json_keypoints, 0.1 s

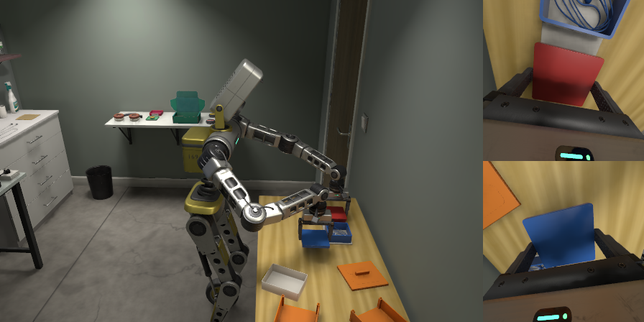R 478 -239 890, 0 0 -100, -99 -11 0, 108. L 574 35 850, 0 0 -100, -99 -11 0, 110. Base. Camera 393 -1514 1801, -15 90 -41, 99 17 -1
{"right": {"points": [478.3, -238.1, 1010.4, 542.0, -231.6, 890.3, 414.4, -245.5, 890.5]}, "left": {"points": [574.0, 35.0, 970.4, 509.3, 28.0, 850.4, 638.5, 41.8, 850.3]}, "base": [0.0, 0.0, 0.000]}

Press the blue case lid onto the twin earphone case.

{"right": {"points": [478.7, -237.8, 1010.3, 533.2, -232.2, 890.2, 423.9, -244.2, 890.4]}, "left": {"points": [573.9, 34.9, 968.7, 509.2, 27.9, 848.8, 638.4, 41.6, 848.6]}, "base": [0.2, 0.0, 0.000]}
